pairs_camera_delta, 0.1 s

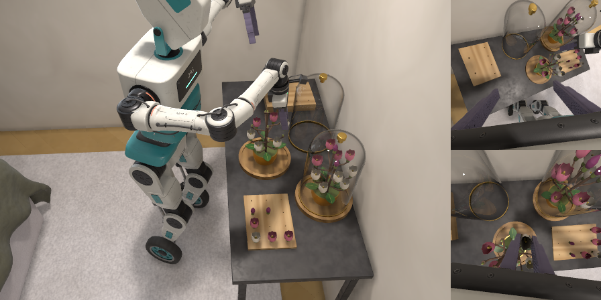R 229 -102 1501, 22 67 71, -17 74 -65, 24. L 116 -459 1583, 23 87 44, -16 48 -86, 128. Base. Camera 1336, -1 -66 -75

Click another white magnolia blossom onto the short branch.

R: position x=+0 y=-2 z=+13 rotation rx=+0.2 ry=+0.0 rz=-0.1 grip=-5 | L: position x=+0 y=+0 z=-1 grip=+1 | base forward=+0 left=+0 turn_left=+0.0
